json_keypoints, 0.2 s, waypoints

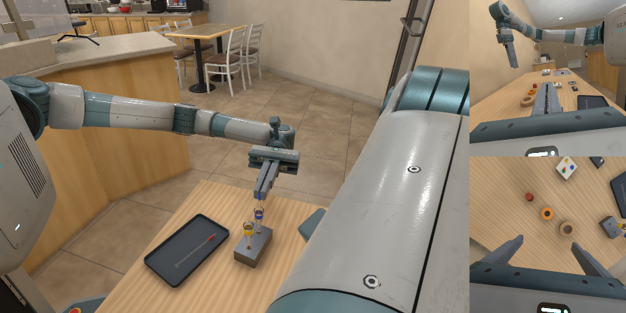R 622 -358 206, 0 0 -100, 0 100 0, 128. L 594 -33 150, -50 -86 1, -86 50 0, 4. Camera 461 -487 549, 14 83 -54, 98 -20 -4
{"right": {"points": [622.8, -358.3, 325.6, 622.4, -432.2, 205.5, 622.5, -284.2, 205.7]}, "left": {"points": [655.0, 70.4, 147.9, 584.3, -27.2, 149.7, 604.6, -39.1, 149.6]}}

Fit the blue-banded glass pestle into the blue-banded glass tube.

{"right": {"points": [622.7, -358.1, 325.9, 622.5, -432.0, 205.8, 622.6, -284.0, 205.9]}, "left": {"points": [654.6, 70.1, 128.8, 585.4, -28.5, 130.2, 603.1, -38.7, 130.2]}}
